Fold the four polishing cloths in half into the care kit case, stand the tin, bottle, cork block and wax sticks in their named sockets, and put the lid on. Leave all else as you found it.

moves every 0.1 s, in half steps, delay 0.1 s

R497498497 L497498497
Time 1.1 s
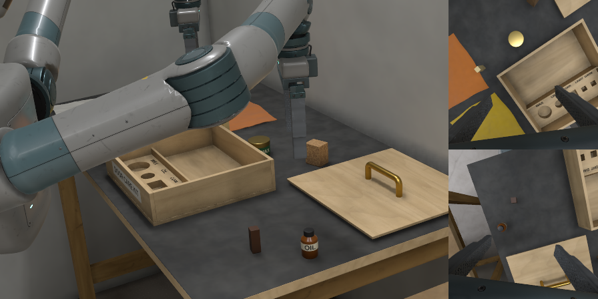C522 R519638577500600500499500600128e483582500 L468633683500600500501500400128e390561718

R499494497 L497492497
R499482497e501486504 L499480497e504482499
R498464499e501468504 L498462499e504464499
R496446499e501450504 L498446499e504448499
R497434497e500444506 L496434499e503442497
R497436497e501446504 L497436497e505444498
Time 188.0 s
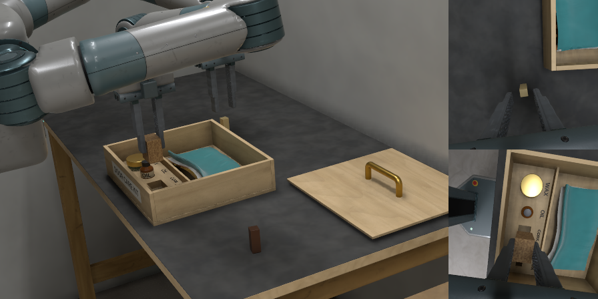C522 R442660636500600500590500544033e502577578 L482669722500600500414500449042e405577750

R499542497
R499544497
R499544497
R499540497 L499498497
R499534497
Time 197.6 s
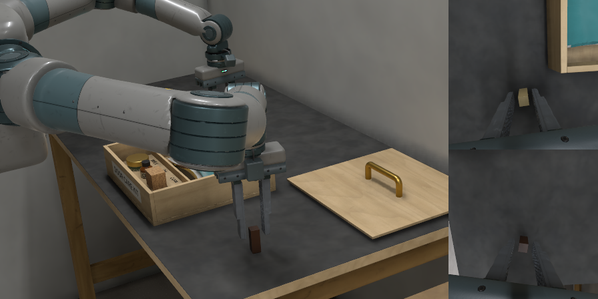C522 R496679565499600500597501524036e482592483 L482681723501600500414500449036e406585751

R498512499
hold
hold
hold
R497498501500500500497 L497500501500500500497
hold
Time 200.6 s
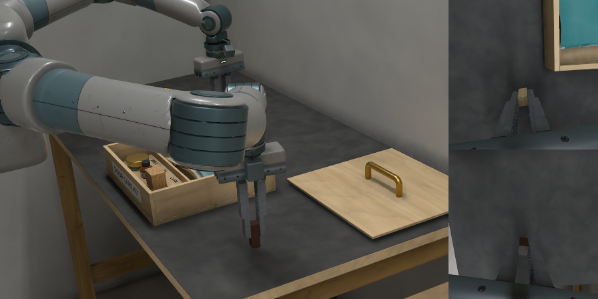C522 R496678565499600500597501524017e482592483 L482674723500600500414500450017e405580751

R497466501498498499500 L495440496
R496464501 L494446494
R496464501500498500497 L491456484
R496466501 L487462470
R496468501 L480468450
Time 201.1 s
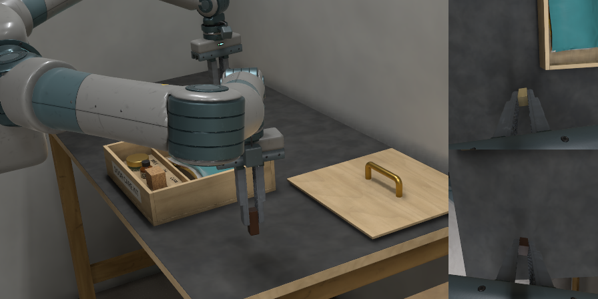C522 R496672565500600500597501525017e482589482 L481663722500600500414500449017e403575751

R497470501 L474470431500502500500e508474490
R497474501500498500500 L467474414e514472486
R498478499 L464478404500504500500
R496482501 L461482401
R496486501 L461488401
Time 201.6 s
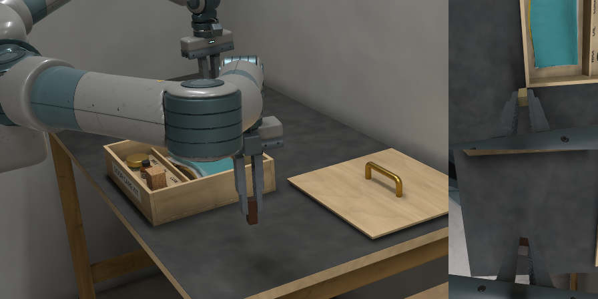C522 R495666565499600500597501526017e481587482 L475657705500600500413501451017e405569749

R492486504500498500500 L461494401497502501500
R492488504 L463496400497504501500e536486470
R492486506501496498500 L463498395
R490488503 L460498390500504500500
R490488505500496500500 L459500383
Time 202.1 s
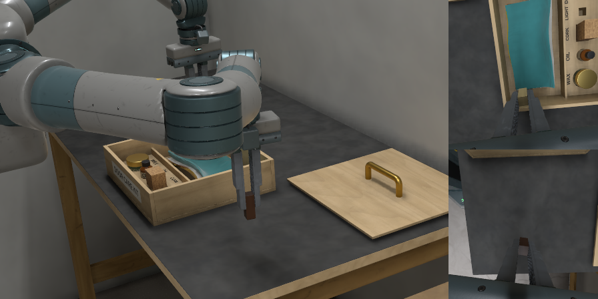C522 R494663566500600500596500527017e481586482 L468656683500600500412500453017e411565744

R488490504 L459500382500504500500
R487490506498496499500 L459502382e563490437
R485490505 L459504383497504501500e563488431
R485488507500496500500 L460502386
R485488507500496500500 L460502390
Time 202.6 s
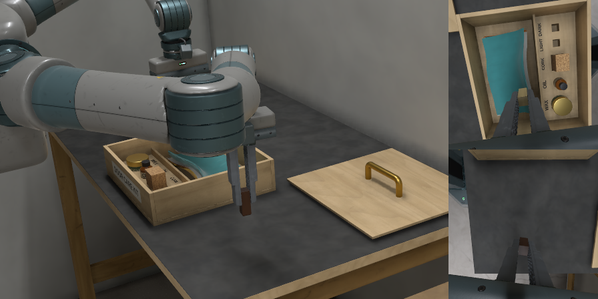C522 R492661566500600500596500529017e482586483 L460656657500600500411500455017e424562731

R484490509 L462504397498502499500
R484490509500496500500 L465504407
R486490510500496500500 L469506421500502500500
R487490508500496500500 L471506432499502502500
R487492508500496500500 L473510444
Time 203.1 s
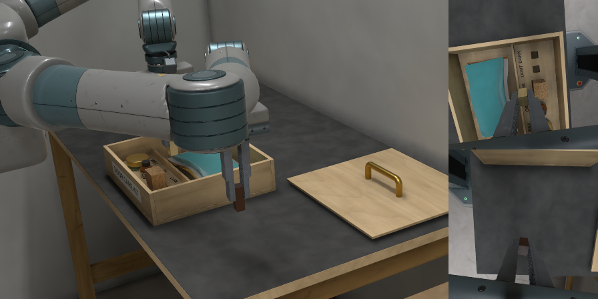C522 R489659568500600500595500532017e482585484 L453657636500600500410500456017e436561715

R485492507 L476516453
R485492507500496500500 L480524461e523508459
R485492507 L482530466e522514461
R487494508500496500500 L484534473e520518469
R487494508e504490508 L488534481e517528481
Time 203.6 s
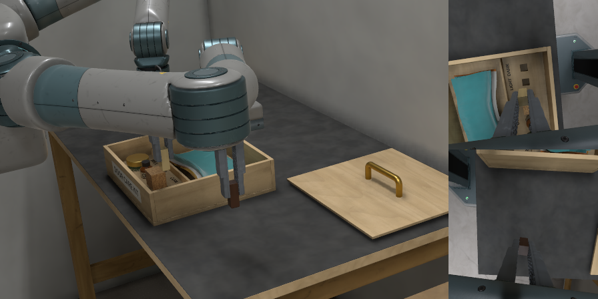C522 R487658569500600500594500535017e483584485 L449662626500600500410500456017e442562705

R487494506 L493534491
R487494506500498500500 L495532496
R489494507 L496532501
R490494505500496500500 L496530501499500497500
R492494504 L497528501
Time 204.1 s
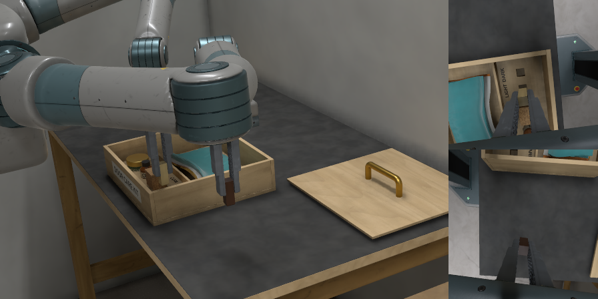C522 R485657570500600500593500536017e484583486 L448670624499600500410499456017e445568702

R492496504 L497520501
L497512501
hold
hold
hold
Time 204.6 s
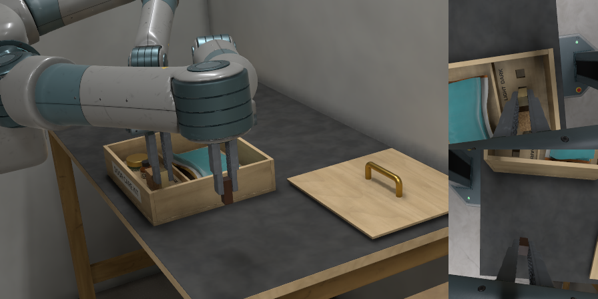C522 R484657571500600500593501537017e484582487 L448673624500600500410500456017e446571702

L497502501
L499506502
L499510502
L499512502500502500500
L497510501
L498508499
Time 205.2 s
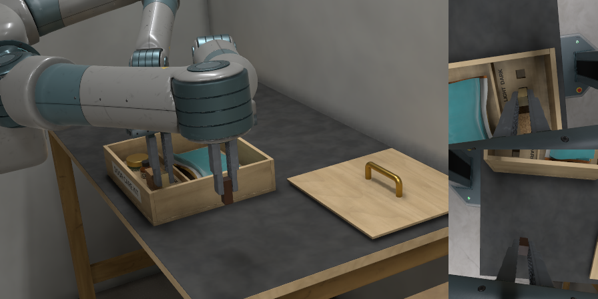C522 R484657571499600500593501537017e484582487 L448675625500600500410500457017e446573702

L498504499
hold
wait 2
L497502501
L497506501
L497510501
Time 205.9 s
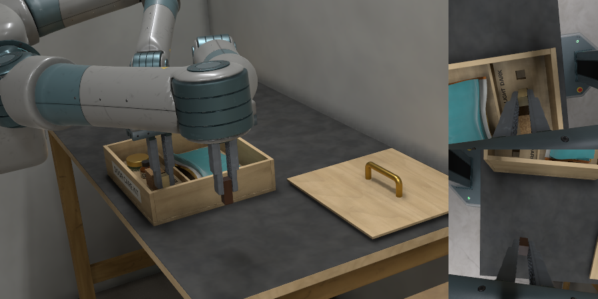C522 R484657571499600500593501537017e484582487 L448676624500600500410500457017e446574702

L496512501
L496512501
L497510501
hold
hold
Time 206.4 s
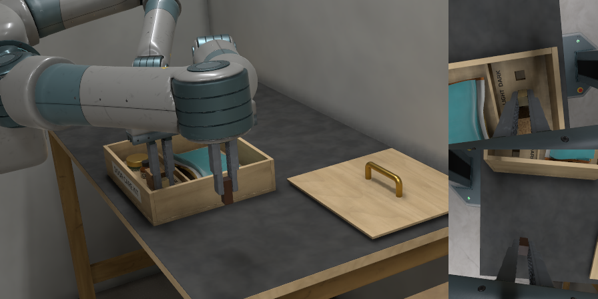C522 R484657571499600500593501537017e484582487 L448679624500600500410500457017e447576701

hold
L497500501500500500513
L497498501
hold
hold
hold
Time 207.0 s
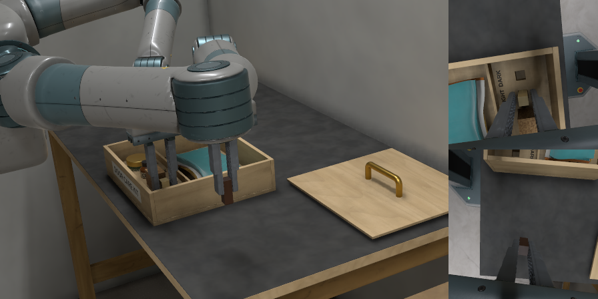C522 R484657571499600500593501537017e484582487 L448679624500600500410500457030e447576701

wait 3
L497486501
R495496502 L497474501
L497460501
R494496504 L497452501
L497446501
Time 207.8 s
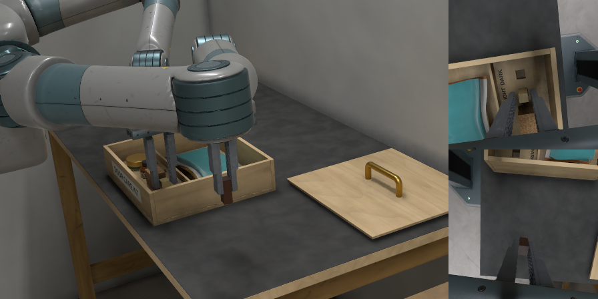C522 R484657571499600500593501537017e484582487 L448675624500600500410500457030e446573702

R496498505 L497444501
R494498504 L497446501e488460504
R494498504 L497450503500500500508
R494498506 L496454511
R494498506500498500500 L496458522500500500508
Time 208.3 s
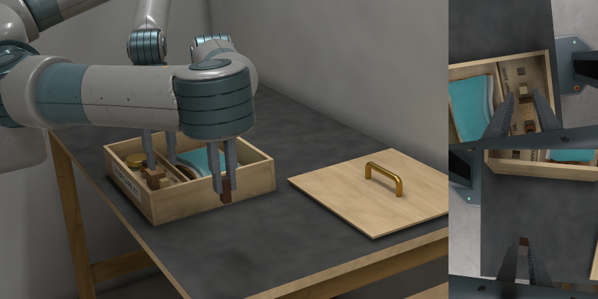C522 R483657572499600500593501537017e485582487 L448664625500600500410500457038e444565703

R493498508 L495460538
R493498508 L493462557500500500509
R489498513 L488464574
R484498520 L488466587500498500508
R477498530501498498500 L487466597e432482588
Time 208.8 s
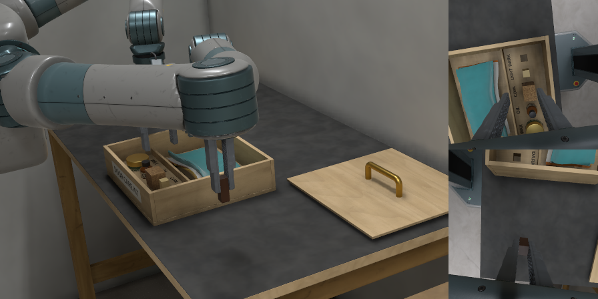C522 R482657573499600500592501538017e486582489 L447655635500600499410500457063e437559713

R473498541 L486466603500498500508e424482590
R464498553500496500500 L483468607
R460498560 L481472606502500501509
R454498569 L483474602
R453500572500498500500 L482476598502500501508
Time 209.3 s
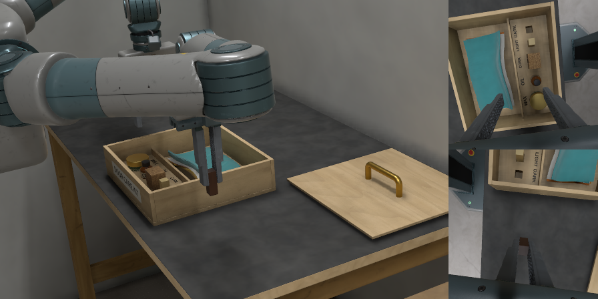C522 R476657583500600500592500540017e493581499 L444649657500600499410500456080e420556733

R450500576500496500500e544488609 L484476594
R447500577e540486614 L482478591500500500508
R448500575e534490614 L482478593
R449500571502498501500e526492607 L478480596500500500508
R453502566502498501500e522498599 L477480600e403512551
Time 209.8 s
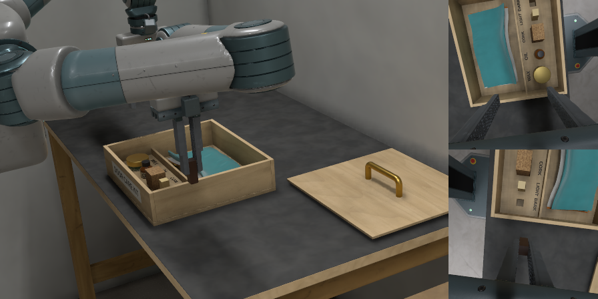C522 R465657599500600499591500541017e502578522 L441644678500600499410500457104e400557748

R458500559 L477480600502500501508e402512548
R461502550500498500500 L478480596e406512543
R466502541 L479484590503500499508e415518536
R472508530 L481484578e427516527
R475512523 L483488566502500501508
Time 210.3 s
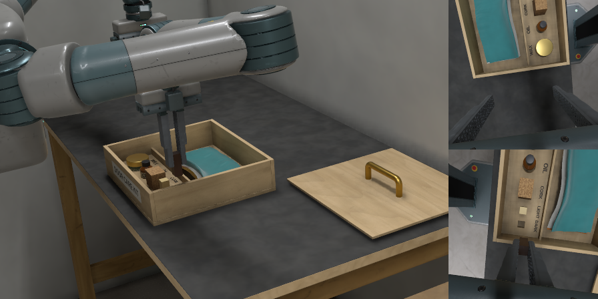C522 R457658611500600499590500543017e505577542 L436640699500600499410500457120e379560758

R478522515 L487490548
R481528512502500501500 L492492533
R484534509
R489534507 L498496506
R493534502
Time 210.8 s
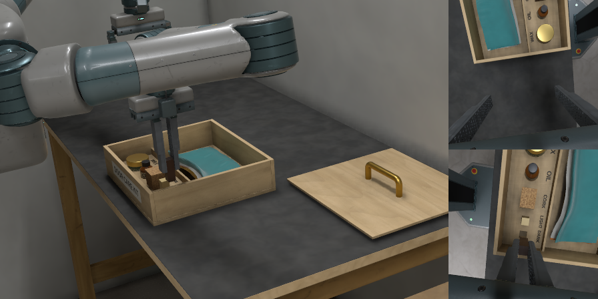C522 R453664615500600500590500543017e506581550 L434639708500600500410500457128e369563761

R496532499
R497532497
R498530499
R498528499
R498522499
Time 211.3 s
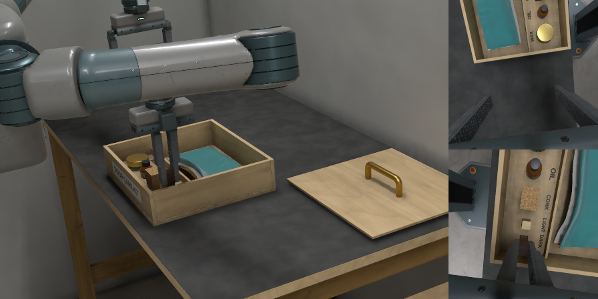C522 R452671616500600500590500543017e506587552 L434639708500600500410500457128e369563761

R499514497
hold
hold
R499498497
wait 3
L499498496
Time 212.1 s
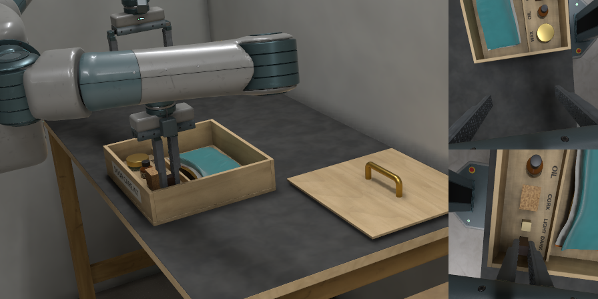C522 R452673615500600500590500543017e506590552 L434639708500600500410500457128e369563761

R499498496
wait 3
L499498497
hold
R499502497
R499504497
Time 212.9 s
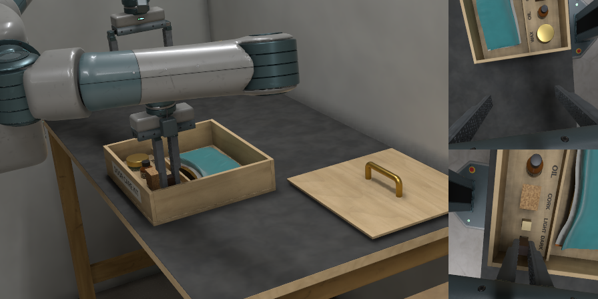C522 R452673615500600500590500543017e506590552 L434639708500600500410500457128e369563761

R499508497
R499512497e499504502
R499512497
R499512497
hold
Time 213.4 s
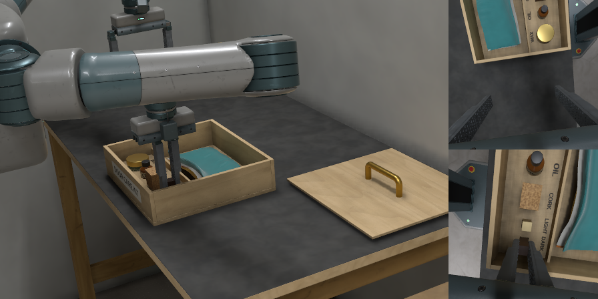C522 R452676615500600500590500543017e506591552 L434639708500600500410500457128e369563761

hold
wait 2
R498502499
R498506499
R498512499
R501512498
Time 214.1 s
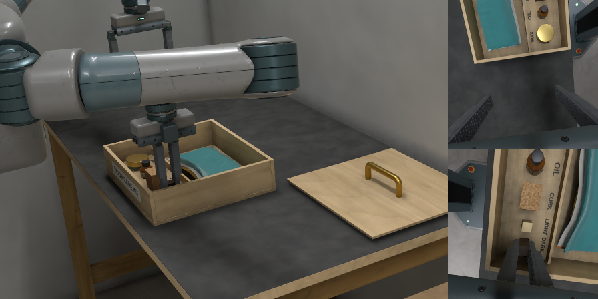C522 R452677615500600500590500543017e506592552 L434639708500600500410500457128e369563761

R501512498
R499510497
hold
hold
hold
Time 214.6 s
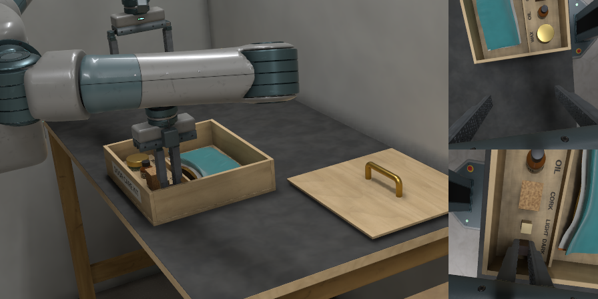C522 R452679615500600500590500543017e506594552 L434639708500600500410500457128e369563761

R499500497500498500513
R499498497
hold
hold
hold
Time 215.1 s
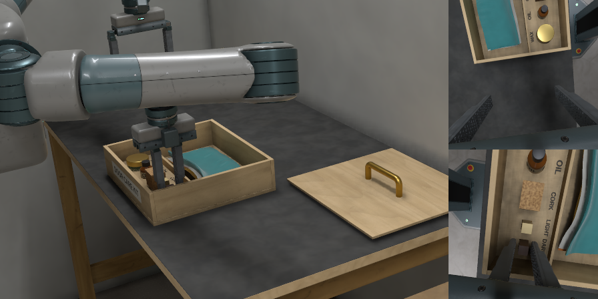C522 R452679615500600500590500543030e506594552 L434639708500600500410500457128e369563761

R499488497
R499476497
R499462497
R498454499
R500446500
R500444500
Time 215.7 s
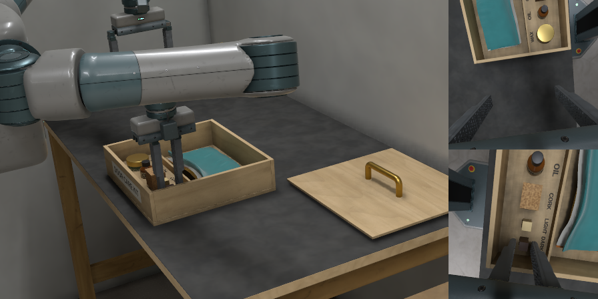C522 R452674615500600500590500543030e506590552 L434639708500600500410500457128e369563761

R501444498e495452496
R501446498500500500506
R506448500
R516448503500500500506
R529448508
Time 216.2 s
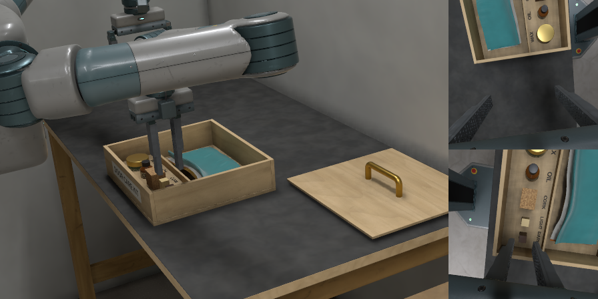C522 R453663615500600500590500543036e506580551 L434639708500600500410500457128e369563761

R544448514500500500506
R553448517
R561448520500500500506
R561452520e496474482
R560456517500500500506e495474485
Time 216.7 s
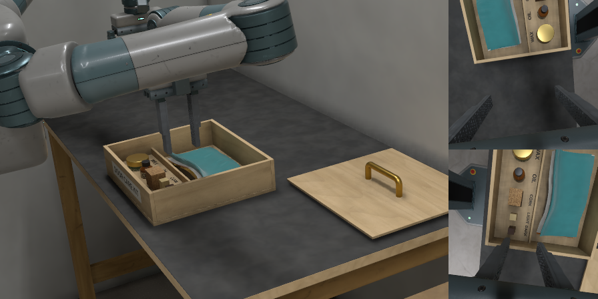C522 R462652619500600500590500543054e505574546 L434639708500600500410500457128e369563761

R550464516
R538472512
R523482506
R510490501
hold
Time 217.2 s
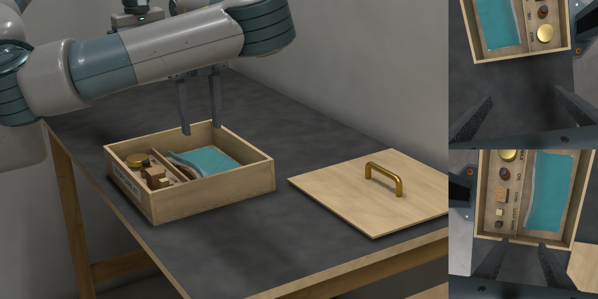C522 R473644622499600500590501543060e504570544 L434639708500600500410500457128e369563761

hold
hold
R520502497
R544504495500500500497
R570506493
R586506492
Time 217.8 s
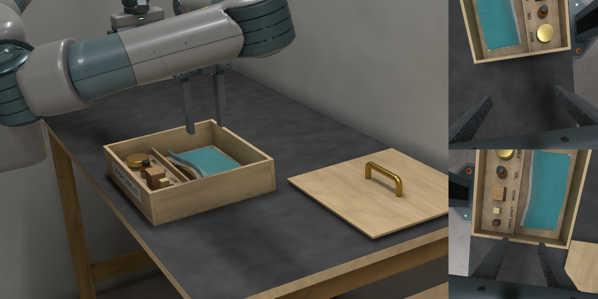C522 R476644622499600500590501544058e504570542 L434639708500600500410500457128e369563761

R599506491501500498500
R608508490
R619508489e500514483
R622510490501500498497
R629510491
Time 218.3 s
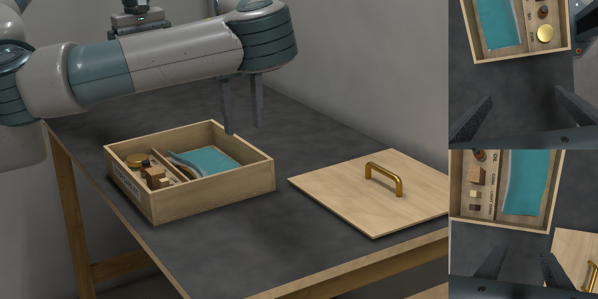C522 R497646621499600500590501544057e504574536 L434639708500600500410500457128e369563761

R631510489
R631512489
R629512491
R624514491
R620514492499500497497
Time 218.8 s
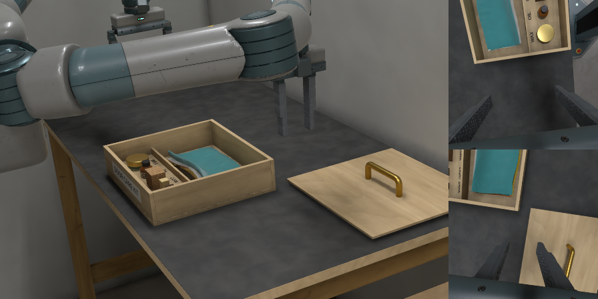C522 R525649619499600500590501544054e505578537 L434639708500600500410500457128e369563761

R611514493
R602514494e505510551
R589516495
R578518496
R565522498
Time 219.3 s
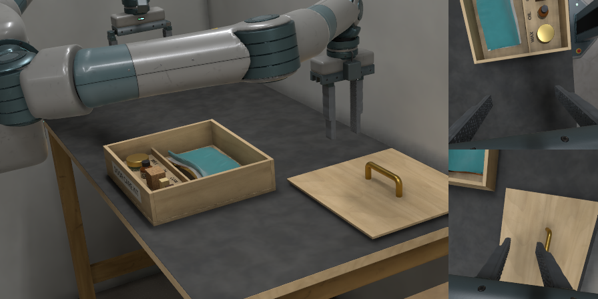C522 R549653618499600499590502544051e506581545 L434639708500600500410500457128e369563761

R556526497501500498497
R547534498
R544540496
R539542497
R537542496
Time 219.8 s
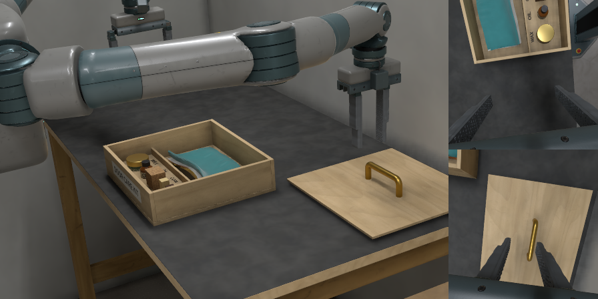C522 R562659618499600500590501544051e506586554 L434639708500600500410500457128e369563761

R529536497501500498500
R522528497501500498497
R511516498
R505506498
hold
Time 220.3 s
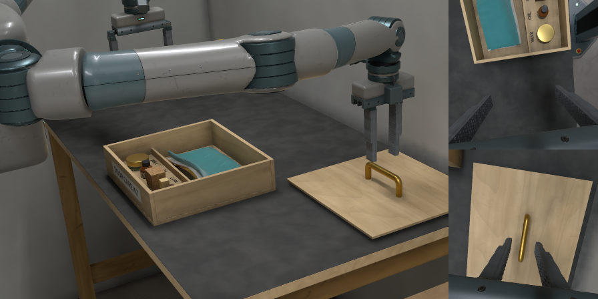C522 R569667618499600500590501544047e506591560 L434639708500600500410500457128e369563761

hold
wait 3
R498506499500500500496
R498516499
R496526499
R497532497500500500497
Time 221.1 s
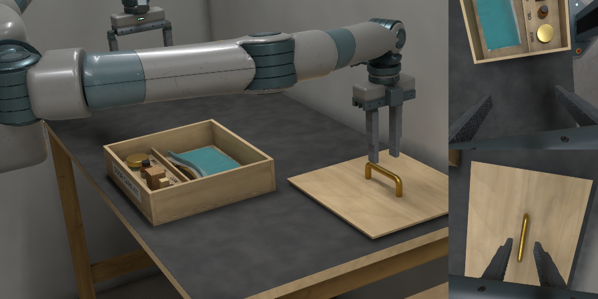C522 R569668618499600500590501544043e506592560 L434639708500600500410500457128e369563761

R497536497
R497540497501500498496
R496538499
R496536499
R498530499
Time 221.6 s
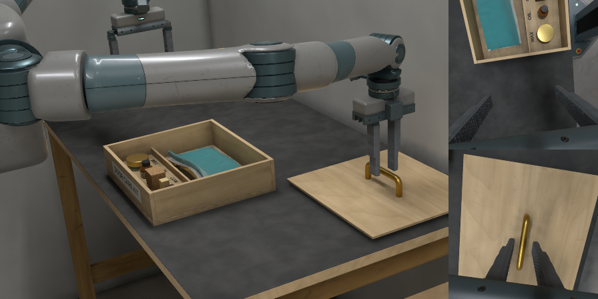C522 R569676617500600500590500544036e506596560 L434639708500600500410500457128e369563761

R498522499
R496512499
R497504497500500500497
hold
hold
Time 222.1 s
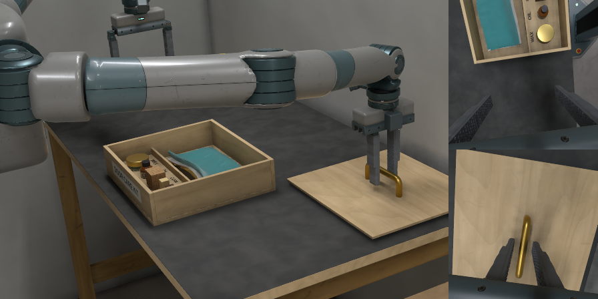C522 R569681618500600500590500544036e506599561 L434639708500600500410500457128e369563761

hold
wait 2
R496498499500500500467
hold
R498498499
hold
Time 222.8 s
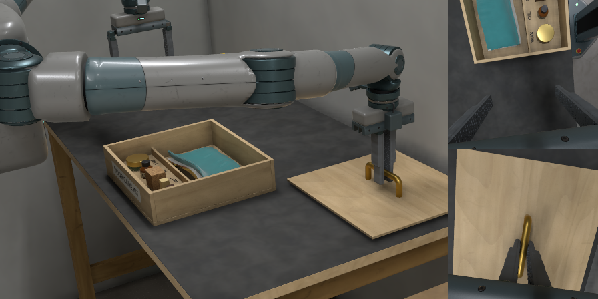C522 R569681617500600500590500543013e506599561 L434639708500600500410500457128e369563761

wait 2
R498490499
R498480499
R496468499
R496454499
R495448496
R495442496
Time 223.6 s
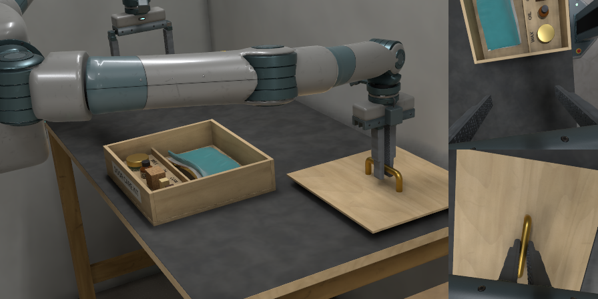C522 R569677618500600499590501544013e506597561 L434639708500600500410500457128e369563761

R497444497
R496446499
R494448500
R490448499
R485446499
